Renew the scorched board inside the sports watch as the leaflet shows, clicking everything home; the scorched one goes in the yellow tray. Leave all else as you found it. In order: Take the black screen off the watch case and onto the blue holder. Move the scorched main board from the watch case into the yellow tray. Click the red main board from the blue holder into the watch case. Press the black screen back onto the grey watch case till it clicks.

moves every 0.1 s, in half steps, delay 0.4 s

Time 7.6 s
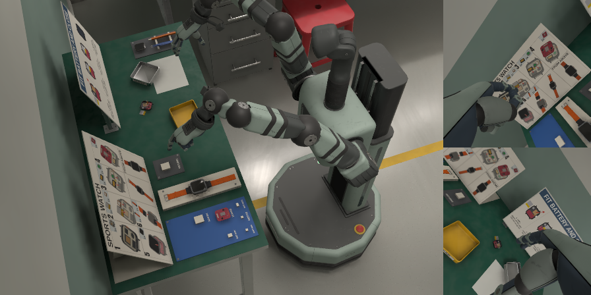C559 R453847559500600499408500462081t513489603i520589604m505590605r492534556e530806540 L458828450500600500592500538000t528435579i524408602m505466553r491468549e544818454

hold
Le506496508
L503500498
hold
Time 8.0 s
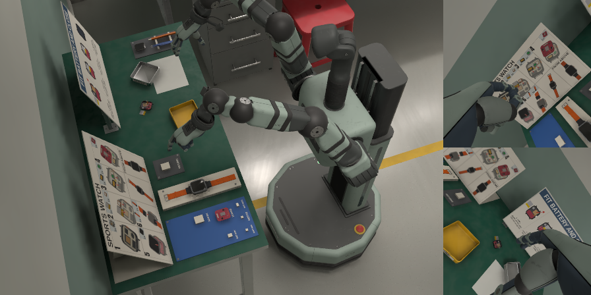C559 R453847559500600499408500462081t513489603i520589604m505590605r492534556e530807540 L459828450500600500592500538000t528435579i524408602m505466553r491468549e549815458

hold
hold
Le489508509
hold
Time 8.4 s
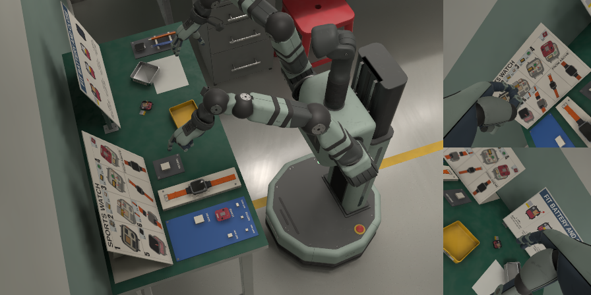C559 R453847559500600499408500462081t513489603i520589604m505590605r492534556e529806540 L459828450499600500592500538000t528435579i524408602m505466553r491468549e550815459

R503498500 Le479516509
R504500489500494500500t500503501i500494501m500497500 L508504497498500501500
R504506466500480500500t500506501i500491501m500493500e505498506 L510514497498504504500
R508512441500470500500t500509501i500489501m500490500e513496507 L519526498499508506500
R511516419498466501500t500511501i500495500m500489500e515496496 L527536502499510508500
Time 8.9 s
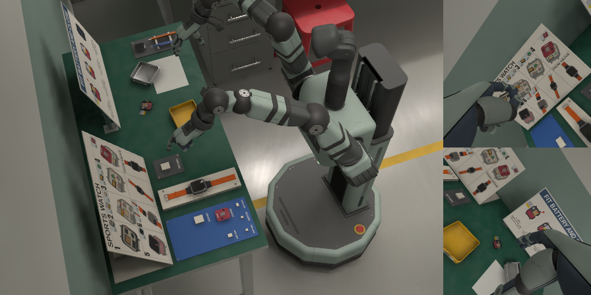C559 R453847559500600499408500462081t513489603i520589604m505590605r492534556e529806540 L458828450499600501593500538000t528435579i524408602m505466553r491468549e548816460

R510520401500464503500t500505500i500496500m500495500e508502481 L529548505499508508500e552472463
R510524394501464502500t500504500i500496500m500495500e505502481 L532558506499508506500e546480455
R507526391500466500500t500504500m500497500 L534564504499510506500e544484449
R508524393498466501500t500513500i500494500m500493499r500500499e494506479 L536566508498510507500e542488450
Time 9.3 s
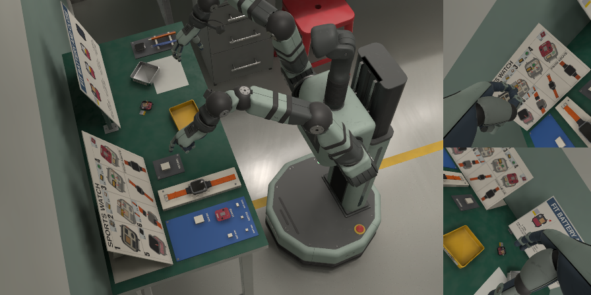C559 R454850550500600499415500447071t513497605i520579606m505582605r492534556e532806541 L460832450496600500594504534000t528435579i524408602m505466553r491468549e557811457

R511526393500466500500t499500500i501500500m500499500r500499500e492506486 L537568509498510507500e534494449
R510524394500466500500t500504500i500498500m500497500r500499500 L537566509499510506500e523502442
R507524394498466501500t500496500i500502500m500502501r500500501 L536566508499510506500e513508435
R508526393498466501500m500501500e473510485 L535568506499510506500e505516431
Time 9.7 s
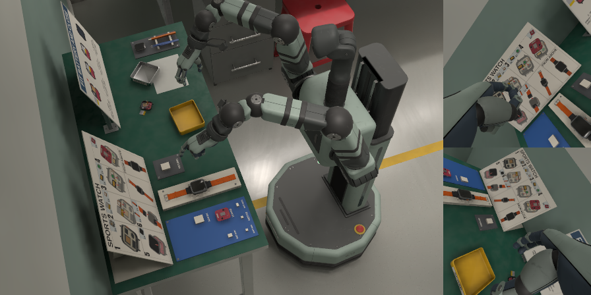C559 R455855527500600499432499427059t513503605i520574606m505575605r492534556e533807535 L467845451491600499596509527000t528435579i524408602m505466553r491468549e567807447

R508526393500466500500r500501500 L535568506499510506500e499522433
R510524394500466500500 L533568507499510506500e491526439
R510524394497466500500e455522484 L529568508498510507500e489522453
R508526396497466500500e451526485 L523570507498508507500
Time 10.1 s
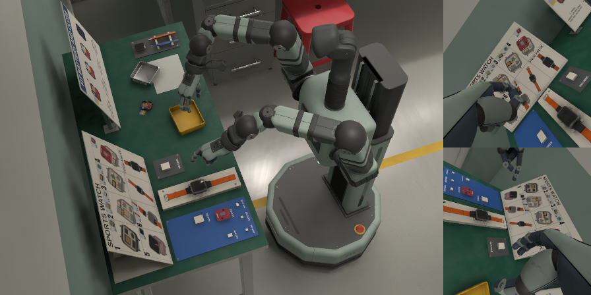C559 R457861503500600499453499412054t513506605i520573606m505573605r492533556e529809531 L474860453486599499597514520000t528435579i524408602m505466553r491468549e571808433

R508530398498466501500e446536476 L519568505499508506500
R509538400498466501500e442546467 L515564503499510506500
R509550413500466500500 L511556501500510507500
R505568438500466500500 L507550502500510507500
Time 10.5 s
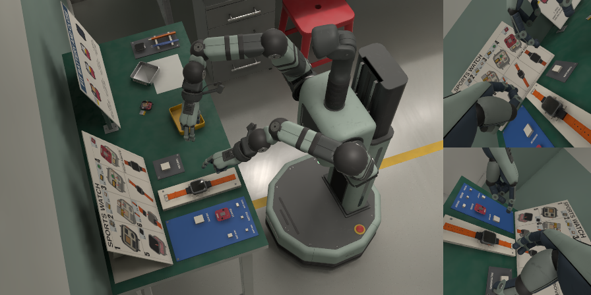C559 R459866480501600499477499403057t513505605i520574606m505574605r492534556e520813527 L480875454480598499597520513000t528435579i524408602m505466553r491468549e569813423

R505574464498466501500 L504544502498510507500
R503568485498466501500e451546492 L502534503498510507500
R503554498498470501500 L504526505499510506500
R502538503498478501500 L504520502499508506500
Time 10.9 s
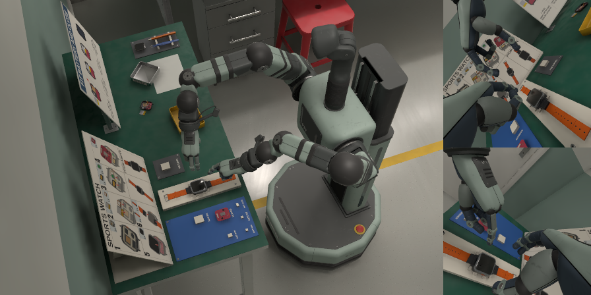C559 R460876459501600499503499400057t513505605i520574606m505574605r492534556e508824520 L482889455475597500597524506000t528435579i524408602m505466553r491468549e566817418

R502524503500486500500 L503512500499506506500
L503504500
R501502502
hold
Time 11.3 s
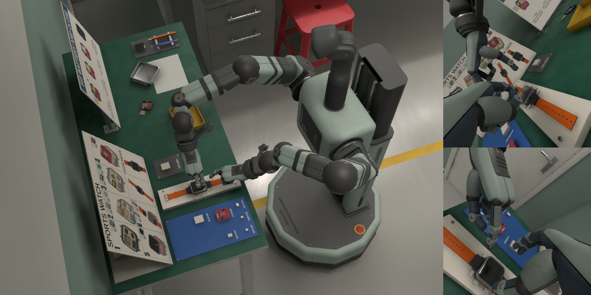C559 R460891456500600498528498404057t513505605i520574606m505574605r492534556e500832519 L483897455470596501596530498000t528435579i524408602m505466553r491468549e563820414

hold
hold
R502498503
hold
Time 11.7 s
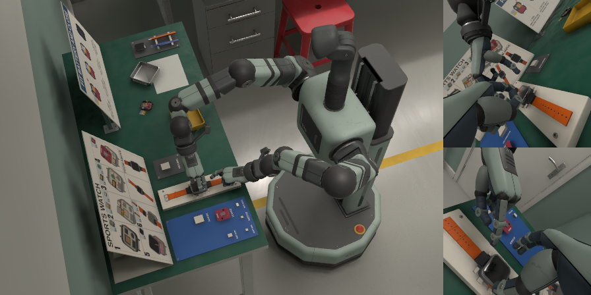C559 R460892456500600499531499405057t513505605i520574606m505574605r492534556e499834519 L483897455469595501595531497000t528435579i524408602m505466553r491468549e563821413

hold
R504498502
L502500503500502500500
hold
Ri500499500m500499500 L501500502
R501502502t500501500 L497508500
R501506502t501514499i500493500m500492499r500500498 L493520500498500501500
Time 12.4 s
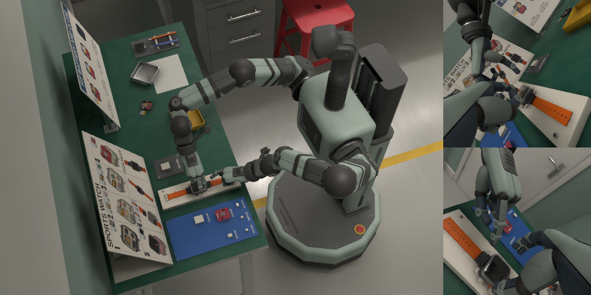C559 R460892456500600499530499405057t513505605i520574606m505574605r492534556e499833519 L483897455469595501595531497000t528435579i524408602m505466553r491468549e563821413

R500512500t500501500i500499500m500499500r500499500 L490532500
R500514500t500508500i500495500m500495500 L490536500
R500516500t499494500i500503500m500503501r500500501 L496532501
R499518498 L501526502
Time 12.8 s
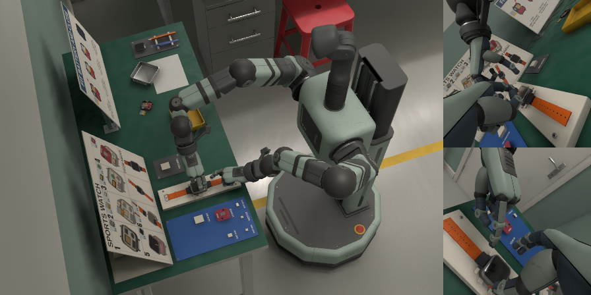C559 R460892456500600499530499405056t513505605i520573606m505573605r492534556e499833518 L482899455469595502595531496000t528435579i524408602m505466553r491468549e561822413

R500520497 L504520502
R502520499 L501516502
R501518502 L501516502500502500500
R500516500 L500520500
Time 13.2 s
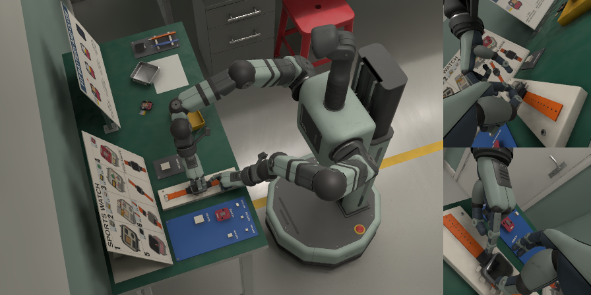C559 R460896455500600499530499405048t513510605i520571606m505570605r492533555e499835517 L480906455469595501595531496000t528435579i524408602m505466553r491468549e556825413

R500514500 L496522498
R498514501497498500500 L490522497
R497512502 L486524495i501505502
R497510502500500500500 L484526495
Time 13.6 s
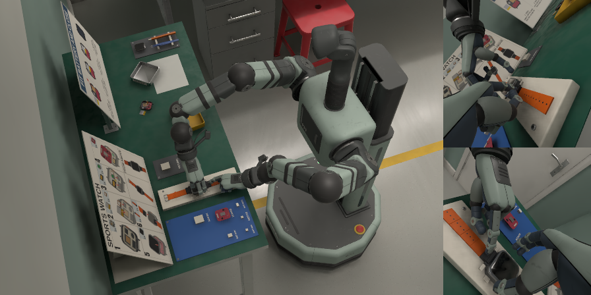C559 R460900455500600499530499405054t512506605i520573606m505572606r492534556e498836516 L480909455467594502594533495000t528435579i524404600m505466553r491468549e554827412

R498508501 L486522495i500507503
R497508500 L486524495i499507503
Li498507503
L489524496i497507503
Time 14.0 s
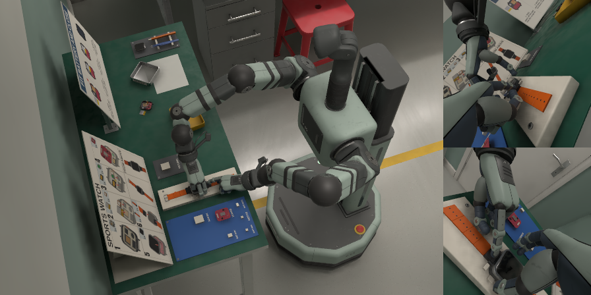C559 R460903455500600498531498405054t512506605i520573606m505572606r492534556e497838516 L478910454465593503593536495000t528435579i526402599m505466553r491468549e553830410

Li497507503
Li496507503
Li496508504
hold
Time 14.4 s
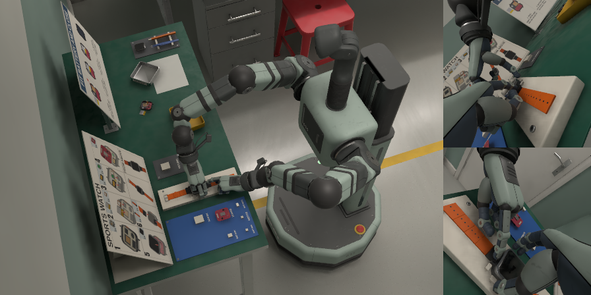C559 R460904455500600498531498405054t512506605i520573606m505572606r492534556e497838515 L478910454463593503593537495000t528435579i527405600m505466553r491468549e553830409

R494502502 Li495508504
R491504502 Li495509504
hold
R494504499 Li495509504
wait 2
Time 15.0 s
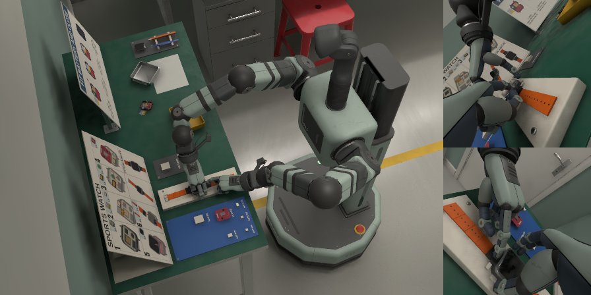C559 R460904455500600498531498405054t512506605i520573606m505572606r492534556e497839516 L477909454463593504593537495000t528435579i526407601m505466553r491468549e553830409

Rt501500500m500499500 Li495508503
Rt501504500i500497500m500495500 Li495507503
Rt500507500i500493500m500492500
Rt500510500i500490500m500490500
Rt500511500i500489500m500489500 L491530492
Rt500502500i500496500m500497499 Li495508503
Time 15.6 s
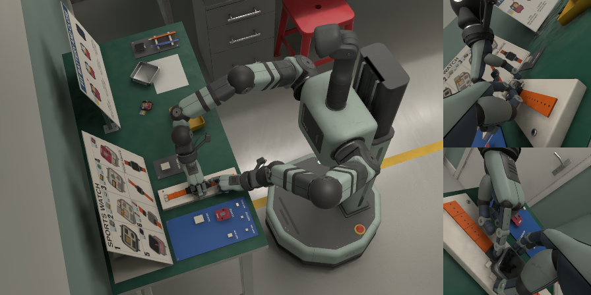C559 R459904455500600498531498405054t512506605i520573606m505572606r492534556e497839516 L477909455463593504593537495000t528435579i525408602m505466553r491468549e553830409

Rt501519496i499492498m500490496r500500498 Li495507502
Rt503535489i498485496m499484493
Rt504542484i498480495m499480492r500500497 Li495508502
Li495507502
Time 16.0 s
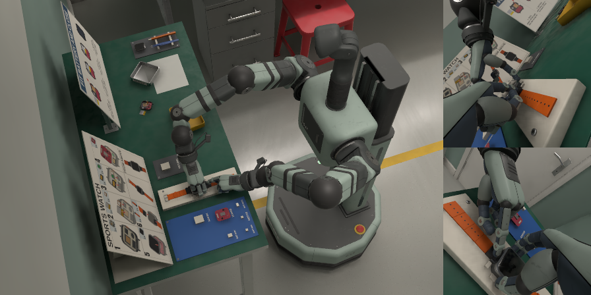C559 R460904455500600498531498405043t512511605i520565606m505566606r492534556e497839515 L477909455463593504593537494000t528435579i524407603m505466553r491468549e553830409

Rt504541483i498477494m499477491r500500498 Li495508502
Rm499477492r500500498
Rr500500498
Li496509503
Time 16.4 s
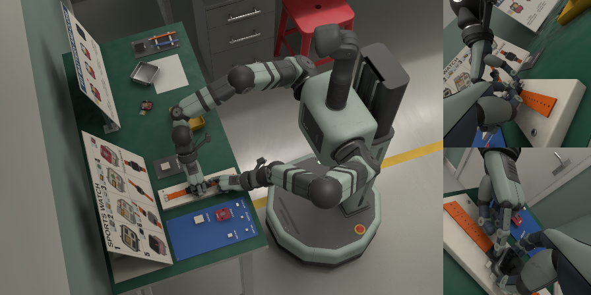C559 R460904455500600498531498405039t512513604i519565605m504565605r492534551e497839515 L477909455463593503593537494000t528435579i524408601m505466553r491468549e553830409

R493502500i499477494r500500498
R493500500
R494498499 Li496510503
R494494499r500501498
R494492499
R496490501
R496488501
R496486501r500501499 Li495509504
R497496500
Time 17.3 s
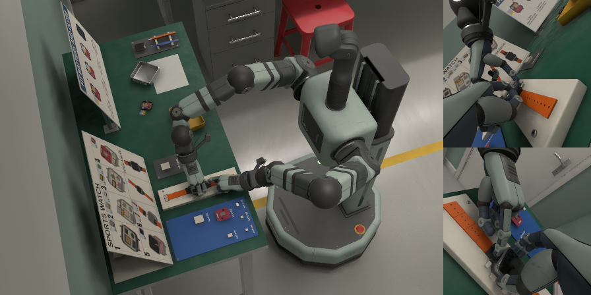C559 R459904455500600498531498405040t513513604i520565605m504565605r492535548e497839516 L477909455463593504593537495000t528435579i524408601m505466553r491468549e553830409

R497498500
R496500501 Li496508504
R496500501
R494498499
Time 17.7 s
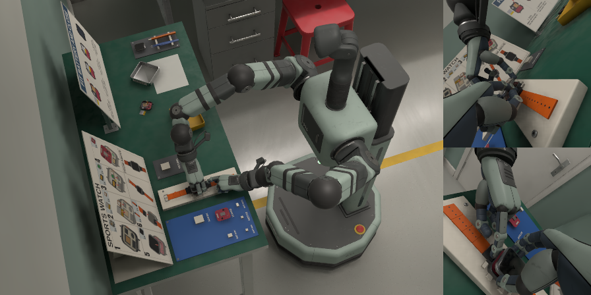C559 R459901455500600498531498405040t513513604i520565605m504565605r492536547e497838516 L477909455463593504593537495000t528435579i524408602m505466553r491468549e553830409

R494496499 Li495510503
R496496501 Li495511503
hold
Li496509502
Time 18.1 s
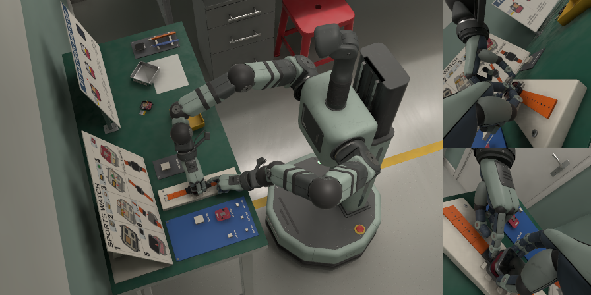C559 R459900455500600498531498405040t513513604i520565605m504565605r492536547e497838517 L477909455463593504593537495000t528435579i524408603m505466553r491468549e553830409

R496502498 Li496508502
Li496506502
Rt503536487i498480495m501480493 Li496506502
R496496488t501516497i499492499m501491498
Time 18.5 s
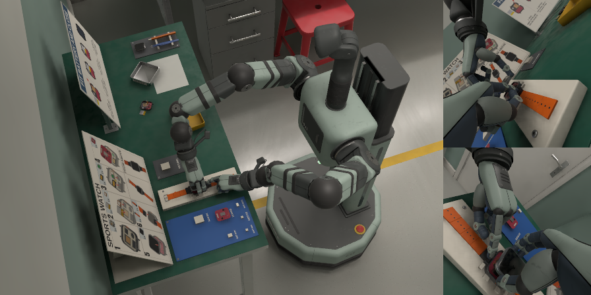C559 R459899455500600498531498405040t513513604i520565605m504565605r492536547e497838517 L477909455463593504592538495000t528435579i524409603m505466553r491468549e553830409

R498488471500502500500t500499500i500501500m499500500
R501490442m499501500
R501498413498502501500m499501500
R503508399500502503500t500504500m501499500r500499504
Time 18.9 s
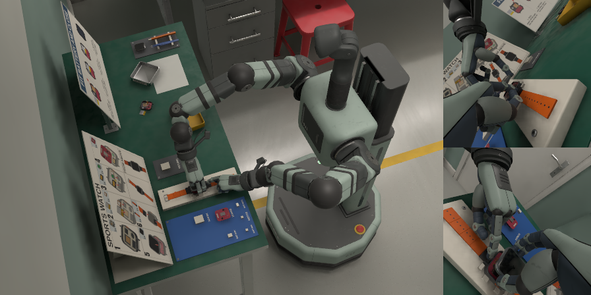C559 R459898454500600498531498405040t512513604i520565605m505565606r492536547e496838517 L477909455463593503593537494000t528435579i524408602m505466553r491468549e553830409

R503514402500502503500t501510499i500497500m501496499r500498508
R502530430498502501500t501515498i500494499m501493498r500499505
R498546461t501518497i499492499m500491498r500501500 Li496507503
R495546484498502501500i499492499r500500498
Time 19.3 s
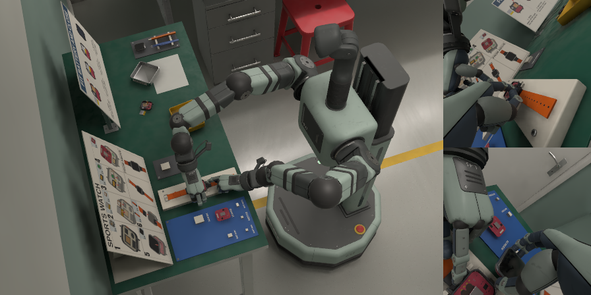C559 R461897437499600498529499404044t512510605i520567605m504567606r492536547e494849511 L477909455463593503593537494000t528435579i524408602m505466553r491468549e553830409

R495534496t501514498i499493499m500493498r500500498
R496520501t500506500i500497500m500497500r500500501
R496510501t500499500i501500500m500501500r500500502
R496506501i500501500
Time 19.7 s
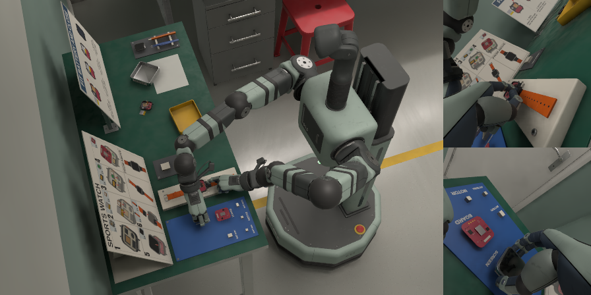C559 R461906427498600498528498404041t513513604i520566605m505566605r492535551e493861505 L477909454463593504593537494000t528435579i524407602m505466553r491468549e553830409

R496504501t500499500i500501500m500501500
Ri500501500m500501500
Rt500498500i500503500m500503500
R496496501t500494500i500506500m500506500
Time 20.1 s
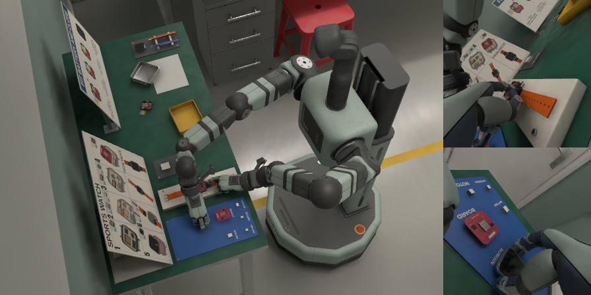C559 R461907427498600497528498404044t512511605i520567605m505567606r492535552e493861505 L477909454463593503593537494000t528435579i524408602m505466553r491468549e553830409

R496486501t500492500i500508500m500508500r500499502
R493474500
R494468499
R496478501r500500501
Rr500500501
hold
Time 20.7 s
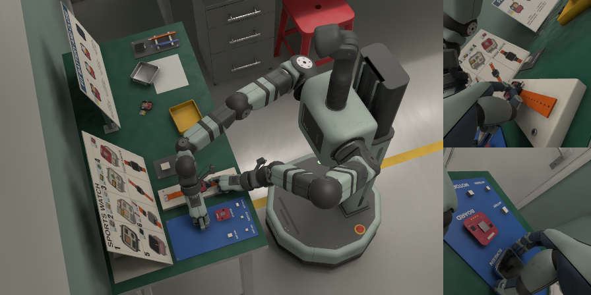C559 R461904427498600498528498404060t512503605i520575605m505575606r492534554e493861505 L477909454463593504593537494000t528435579i524408602m505466553r491468549e553830409

hold
hold
hold
hold
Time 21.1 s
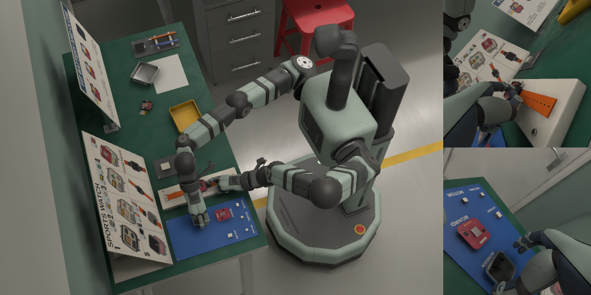C559 R461901427498600497528498404062t512502605i520576605m505576606r492534555e493860506 L477909454463593504593537494000t528435579i524408602m505466553r491468549e553830409

R494504499
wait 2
R496502501
hold
Rt500499500i499502500m500498499
Rt500496500i497506500m499482494
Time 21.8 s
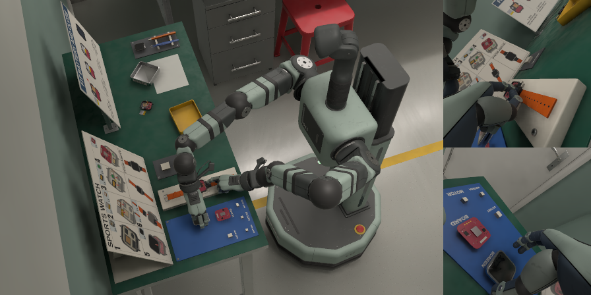C559 R461901427498600497528498404062t512502605i520576605m505576606r492534555e493860506 L477909454463593504593537494000t528435579i524408602m505466553r491468549e553830409

Rt501492500i495510500m499468480
Rt501490499i494510499m500466468
Rt500492498i495506498m501478467 Li496508502
Rt500495499m501491479
hold
Ri500501500m500499495 Li496509503
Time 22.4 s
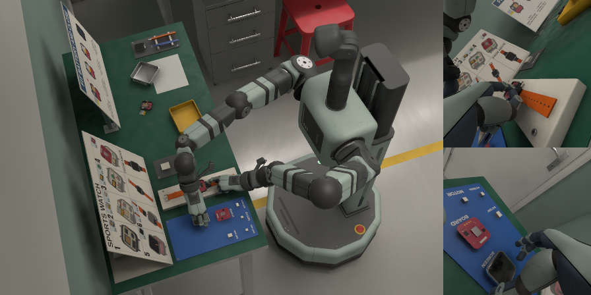C559 R461901427498600497528498404059t513494605i516587605m504546587r492534555e493860506 L477909454463593504593537494000t528435579i524408602m505466553r491468549e553830409

Rt500504501i500497501m500500496
R495498506499500498500t500509500i500490498 L492528493
R494490512t500511497i500486494 L490528493
R492488526499498498500t500512491i500487489 L488528491
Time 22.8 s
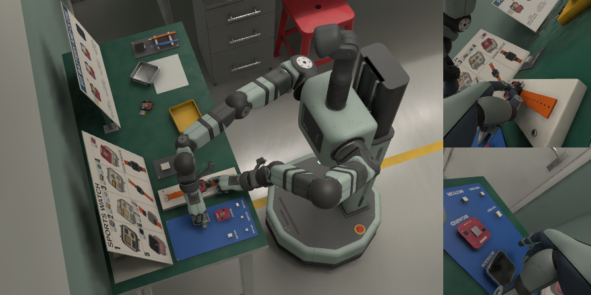C559 R461901427498600497528498404061t513489603i513589604m505537566r492534555e493860506 L477909454463593504593537495000t528435579i524408601m505466553r491468549e553830409

R490494540t500511488i500490489 Li496509503
R489500549t500511490i500491493 Li496508503
R489502549499500496500t500511494i501491497
R488502544t500510497i501490499 Li495507503
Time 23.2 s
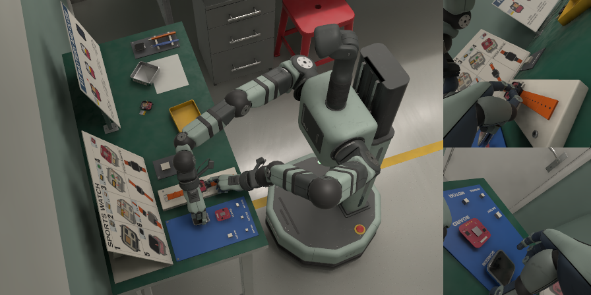C559 R461899429498600497528497404041t513501601i513574599m505537563r492534555e493857507 L477909454463593504593537494000t528435579i524410602m505466553r491468549e553830409

R489502541499498498500t501509499i501495500
R492502539499498498500t501509500i500495500 Li495506503
R492504536t500503500i500499499 Li495505502
R490504533499500498500t500503498i501491496m500500498r500500499 Li496503502
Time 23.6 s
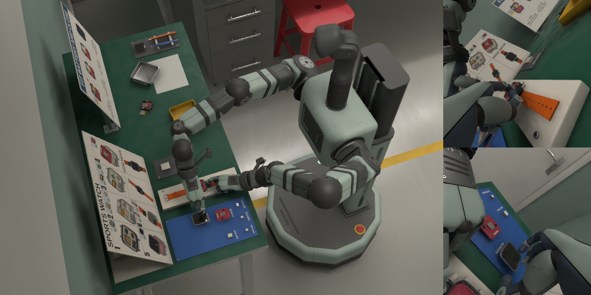C559 R460899439500600496529496404023t513515591i514562592m505537563r492534555e494848512 L477909454463593504593538494000t528435579i524410602m505466553r491468549e553830409

R489504531499498498500t500495500i500498500m500499500r500500501
R492508529t500498500i500498501r500500501 Li496502501
R491512524500500497500t501502501m500500501r500500501 Li495503501
R492516519499500496500t501510497i501492497m500500499r500500499
